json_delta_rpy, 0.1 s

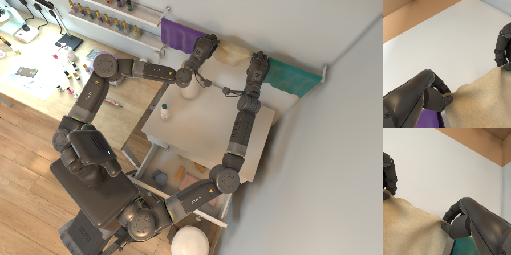R 806 -89 743, 79 50 -35, 35 11 93, 2, tips 15 39 124, 19 56 126, 4 56 125, -12 51 120, -28 52 109. L 753 75 742, 93 7 -35, -34 -11 -93, 0, tips 15 -39 124, 16 -56 126, 3 -53 125, -12 -47 120, -28 -49 109. Base. Camera 148 -302 1397, 33 25 -91, 69 -73 5

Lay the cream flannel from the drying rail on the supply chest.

{"right": {"position": {"x": -4.4, "y": -1.8, "z": 2.7}, "rotation": {"roll": -0.4, "pitch": 0.6, "yaw": 0.0}, "grip": 0.00, "little": {"little_x": 0.9, "little_y": -1.0, "little_z": 0.0}}, "left": {"position": {"x": -4.3, "y": -1.7, "z": 2.9}, "rotation": {"roll": -0.3, "pitch": 0.6, "yaw": -0.2}, "grip": 0.00, "index": {"index_x": 0.2, "index_y": 1.0, "index_z": -0.2}}}
